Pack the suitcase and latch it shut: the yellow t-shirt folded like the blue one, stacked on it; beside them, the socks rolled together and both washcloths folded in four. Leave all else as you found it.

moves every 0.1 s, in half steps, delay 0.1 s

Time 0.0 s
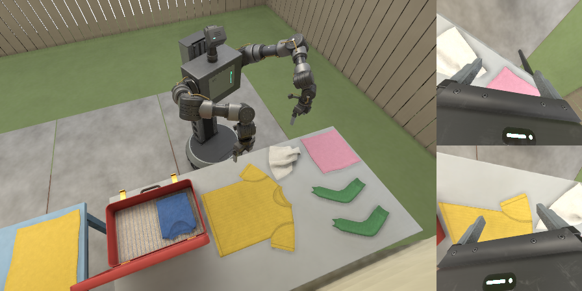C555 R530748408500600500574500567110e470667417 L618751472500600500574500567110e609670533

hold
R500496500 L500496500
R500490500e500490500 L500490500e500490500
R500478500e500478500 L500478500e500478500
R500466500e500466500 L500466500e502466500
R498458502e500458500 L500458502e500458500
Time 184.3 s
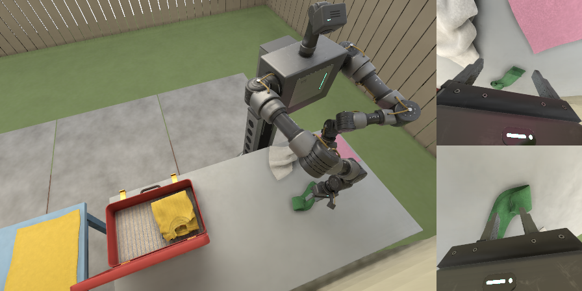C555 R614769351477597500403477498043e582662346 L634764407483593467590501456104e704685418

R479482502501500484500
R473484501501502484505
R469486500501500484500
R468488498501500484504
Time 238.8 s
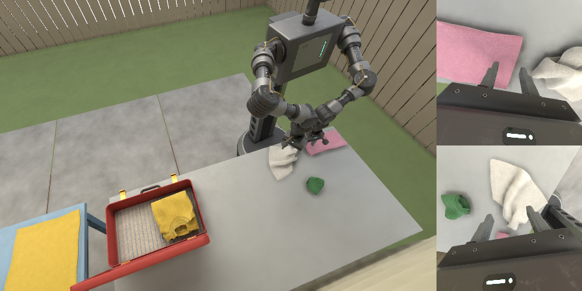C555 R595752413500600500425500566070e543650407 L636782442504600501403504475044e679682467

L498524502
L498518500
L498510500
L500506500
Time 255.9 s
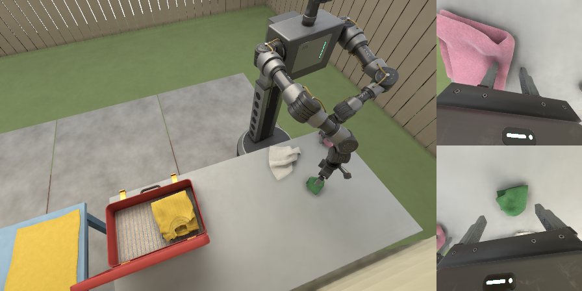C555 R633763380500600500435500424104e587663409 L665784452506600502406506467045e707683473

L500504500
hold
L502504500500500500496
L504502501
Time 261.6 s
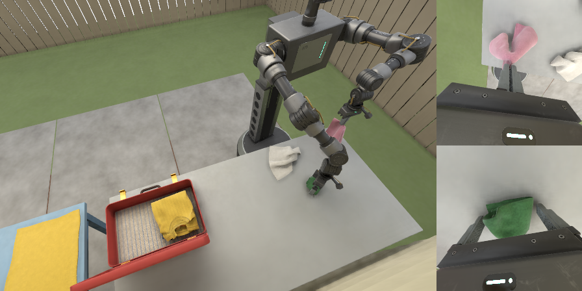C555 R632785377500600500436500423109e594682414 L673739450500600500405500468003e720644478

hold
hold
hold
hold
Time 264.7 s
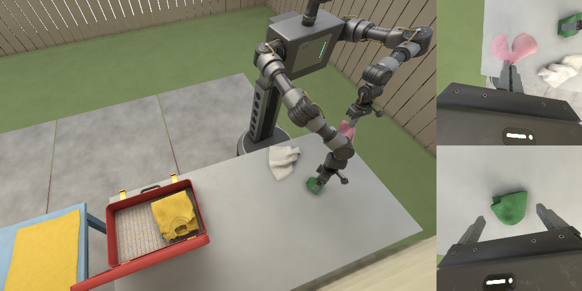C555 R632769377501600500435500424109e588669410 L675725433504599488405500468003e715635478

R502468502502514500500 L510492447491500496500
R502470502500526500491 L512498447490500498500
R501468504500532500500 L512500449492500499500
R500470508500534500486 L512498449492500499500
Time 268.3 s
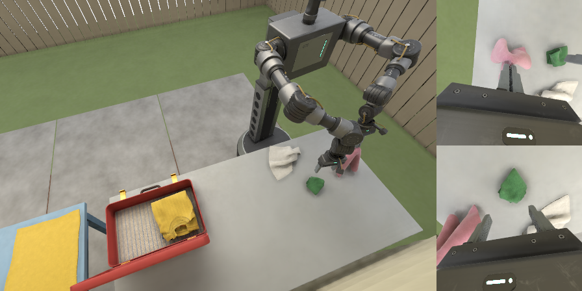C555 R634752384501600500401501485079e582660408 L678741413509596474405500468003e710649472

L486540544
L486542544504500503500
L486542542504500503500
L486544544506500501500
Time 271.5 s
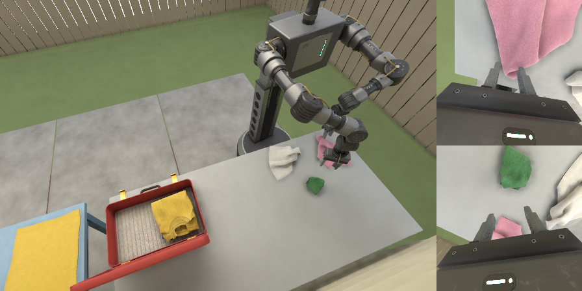C555 R645758393500600501406500533057e592665411 L667772454502600493411498454040e715671474

R533524531500536500497 L526462482502474502503
R533522529500536500500e530518516 L530464481502474502500
R530524526500538500496e528512515 L528468479502476502503
R527522521500536500500e524512515 L530478479502476500500
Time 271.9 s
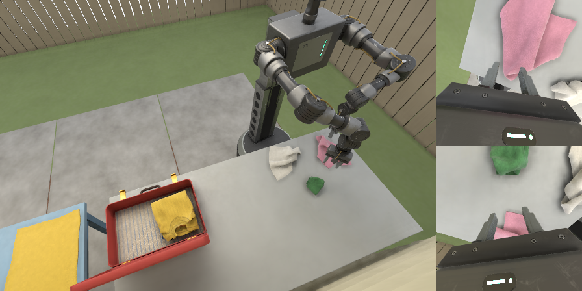C555 R651762399500600501416499554050e597669413 L671766450501600494420497440046e718668476

R523524521500532500500 L528484479502474502500
R519522516500524500500 L527490477502470502500
R515522515500516500500 L527494475502466502500
R516520513498510500500 L529496473502464500500
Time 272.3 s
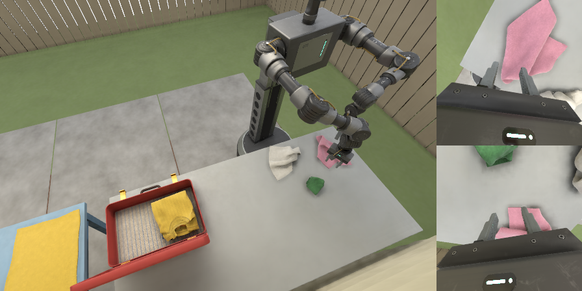C555 R656767403500600501429499571050e602673417 L678763445501600496435497424046e722666477

R514522513498508500497 L530498471502464500500
R514522513500508500497 L530498469500464500500
R512520510500508500500 L531498467500464502500
R512520510500508500500 L531498465502464502500
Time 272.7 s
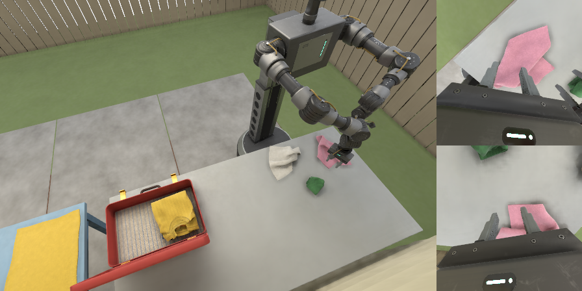C555 R658771405500600501433499574047e605676419 L683762440502600497454498411046e723666478

R512520510500510500500 L533498463502464500500
R511520508500510500500 L532498461502464500500
R509522508500508500500 L534498458500462500500
R507522507500508500500 L534498458500464502500
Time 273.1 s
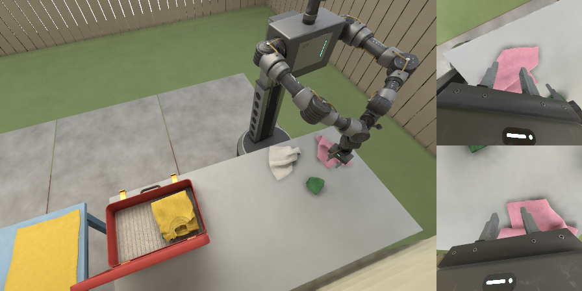C555 R660775407500600501438499579047e608679421 L690762432501600498478499402046e722667477

R507520505500508500500 L535498456502464502500
R506518503500508500500 L532498457502468500500
R504516503500506500500 L527500462500472500500
R500512500498506500500 L522500471500478500500
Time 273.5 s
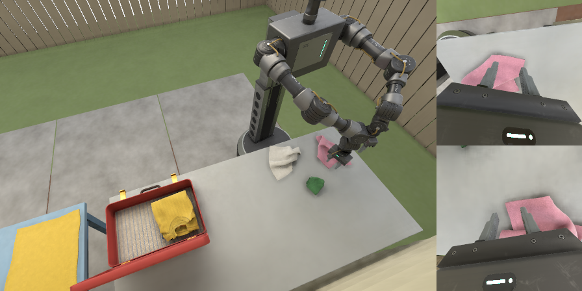C555 R662780408500600501442499582047e610683424 L697762423500600500502500400046e718669476

R500508500 L516500479500484500500
R500504502500502500500 L508498489
L503500496
hold
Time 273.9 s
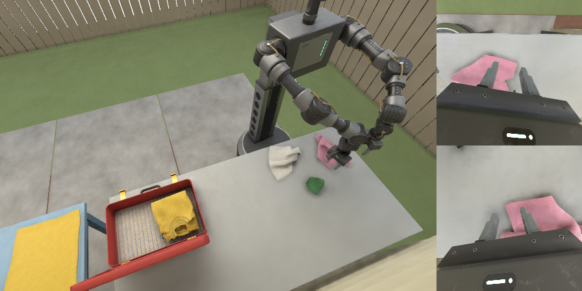C555 R662781408500600501444499583047e611684425 L700762420500600500512500401046e715669474

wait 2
R498506500
R498518498498500498500
R498526498
R498526498
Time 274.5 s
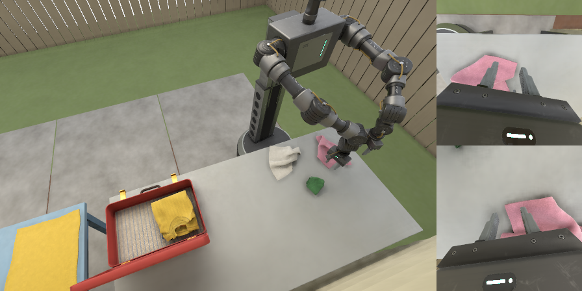C555 R662783408500600500444500583047e610686425 L700762420500600500511500401046e715670474

R498518500
R500512502
R500510502
R500508500
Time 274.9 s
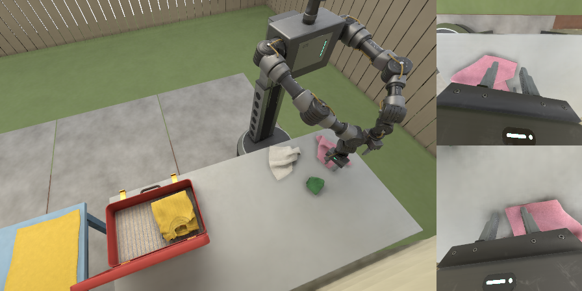C555 R661786407501600500444500583047e611688426 L700762420500600500511500401046e715669474

hold
R500506500
hold
hold
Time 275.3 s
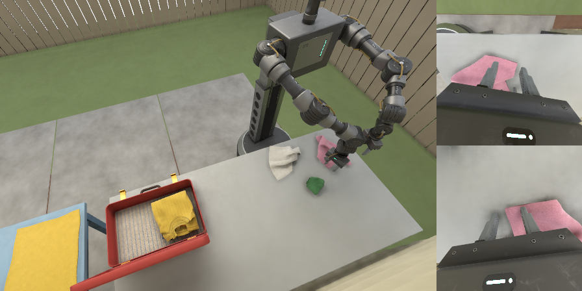C555 R661786407500600500444500583047e611688426 L700762420500600500511500401046e715670474

R498506502498500500494
R497506504
R497506506500500500489
R497506504
R497506504500500500495
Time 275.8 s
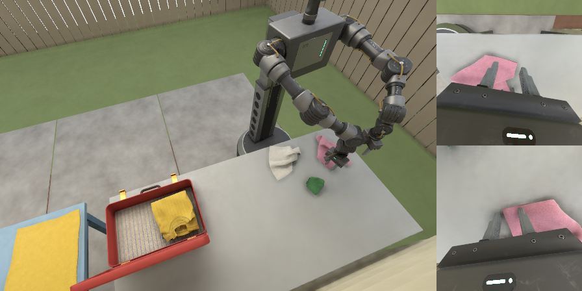C555 R661786408500600500444500583036e611688426 L699762420500600500511500401046e715670474

R497506506
R497506506498500500495
R495506505
R495506505500500500495
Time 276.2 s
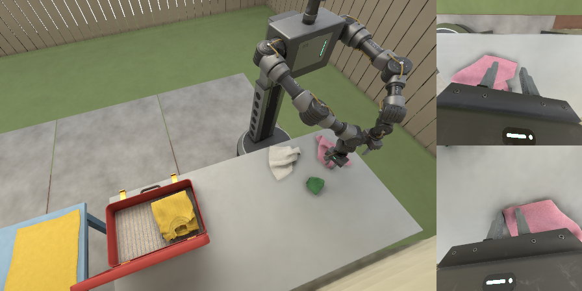C555 R661786409500600500444500583026e609688425 L700762420500600500511500401046e715670474

hold
R497506506500500500495
R497506506
R497506506500500500495
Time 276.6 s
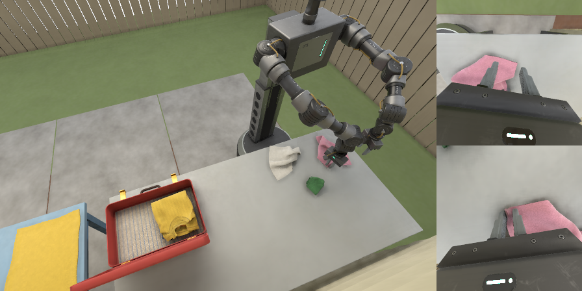C555 R660786409500600500444500583015e609688425 L700762420500600500511500401046e715670474

R495506505
R495506505500500500497
R495506505
R495506505
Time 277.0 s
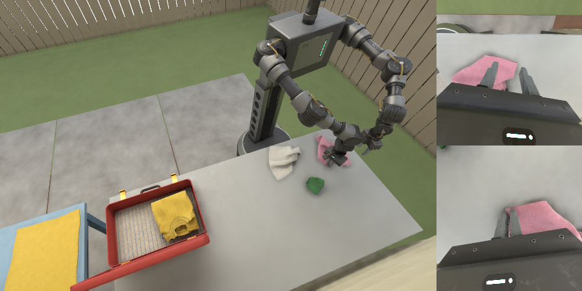C555 R660786410500600500444500583006e607688424 L700762420500600500511500401046e715670474

R495506507
hold
hold
hold
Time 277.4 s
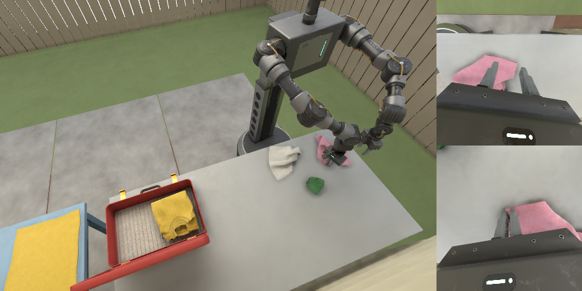C555 R659786411501600500444500583006e607688423 L700762420500600500511500401046e715670474

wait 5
R494500501500502500500 L498500498
R490494498500504500500 L499502496
R485484493500506500500 L495506495500498500500
R483476491500508500500 L493508495
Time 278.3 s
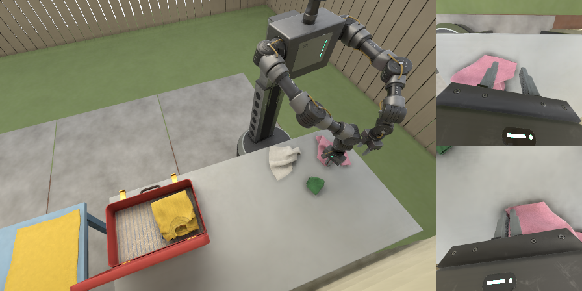C555 R658785411500600500446500584006e605688422 L699762419500600500512500401046e714670474

R482472488500510500500 L491510492
R480474488500512502500 L490514490
R478478486500512502500 L488520488
R480484488502510500500 L486524485
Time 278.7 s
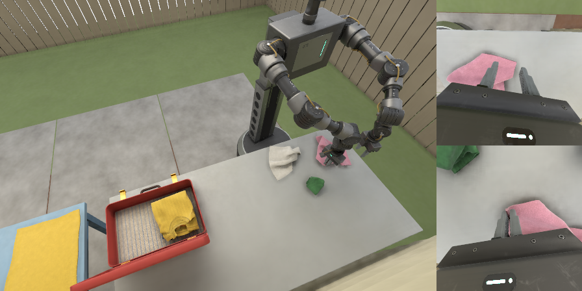C555 R654780408500600499453500588005e600684418 L697765417500600500512500401046e710672472

R480488486502510500500 L486528485
R482488488500510500500 L484532487
R484490489500510500500 L484536487500500500500
R484492489500508500495 L482540486
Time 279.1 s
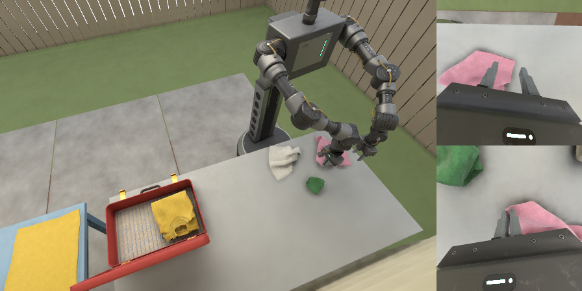C555 R650777406500600500459500591005e596683416 L694772414500600500512500401046e701677470

R486494489500508500500 L484542487
R487496492500508500500 L486538487e434536494
R491498494 L490530490e440532497
R493500497500504500500 L491520492e451526501
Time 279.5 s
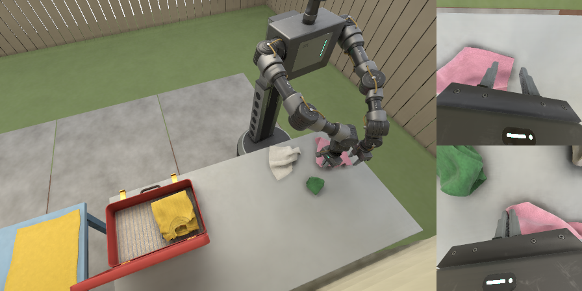C555 R647776404500600500464500593004e593683415 L691779412500600500512500401046e688685469

L495510495
L498504498
hold
hold
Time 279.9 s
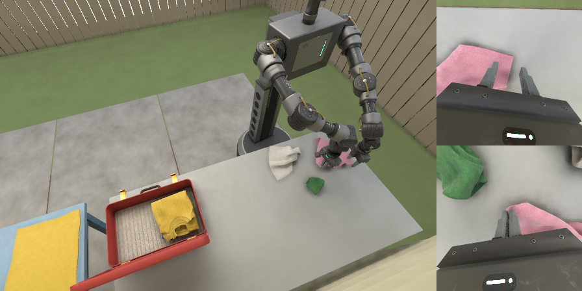C555 R647777403500600500464500593004e593683415 L691781411500600500512500401046e684687469

L500502500
R500498500 L504514501
L506526499
L508530500
L506526499
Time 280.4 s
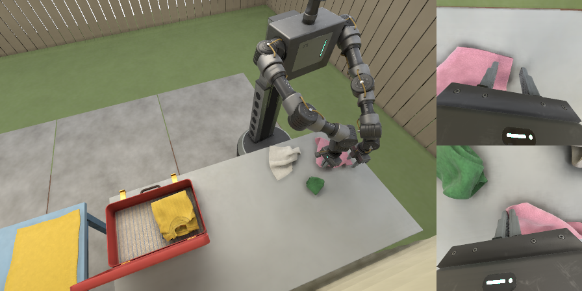C555 R647776403500600500464500593004e593683415 L692784411500600500512500401046e682691470

L504518499
L502512500
hold
hold
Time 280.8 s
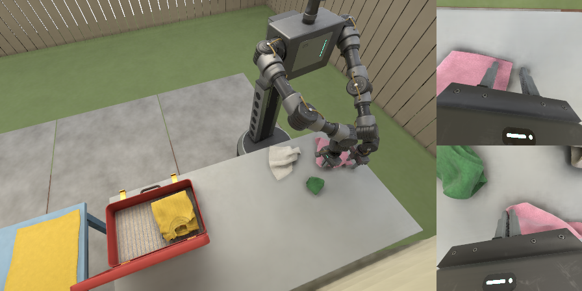C555 R647776404500600500464500593004e593682415 L692786411500600500512500401045e681692470

L502508500
hold
L502506500
L502506500498500500495
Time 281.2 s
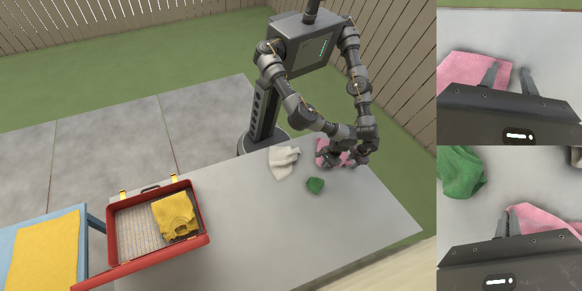C555 R647776404500600500464500593004e593683415 L692786411500600500512500401046e681692470

L502506502
L501508504500502500490
L499506504
L499506504500500500495
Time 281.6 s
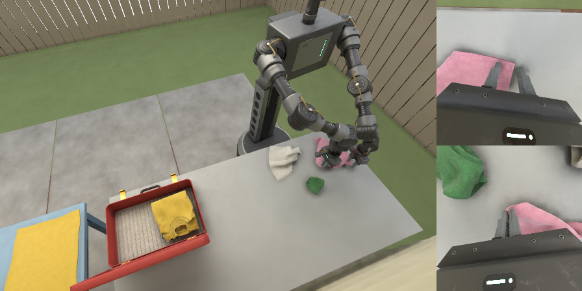C555 R647776404500600500464500593004e593683415 L692786412500600500512500401035e682692470

L501506506
L501506506498500500495
hold
L501506506500500500495
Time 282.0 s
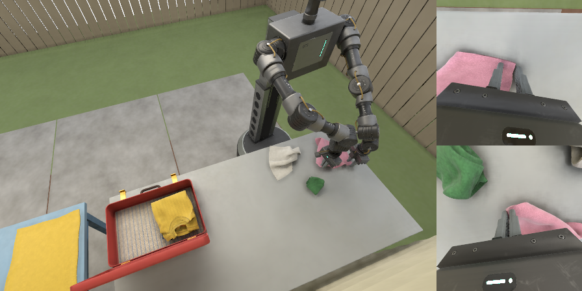C555 R647776404500600500464500593004e593683415 L692786413500600500512500401025e683691470

L499506508
L499508508500500500494
L499506506
L499506506500500500495
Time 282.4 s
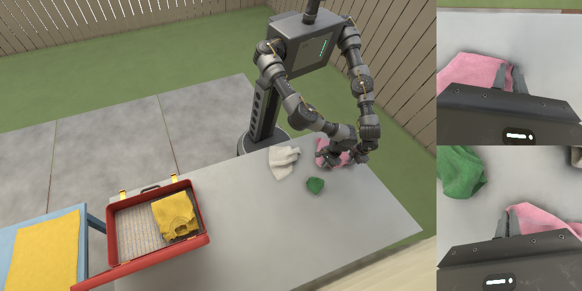C555 R647776403500600500464500593004e593683415 L692786413500600500512500401015e685691470

L499506508
L499506508500500500497
L500506508
L501506506500500500495
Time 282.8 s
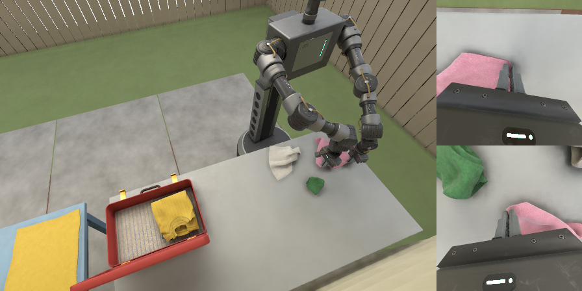C555 R647776404500600500464500593004e593683415 L692786414500600500512500401006e689689470

L500506508
hold
L499504506
hold
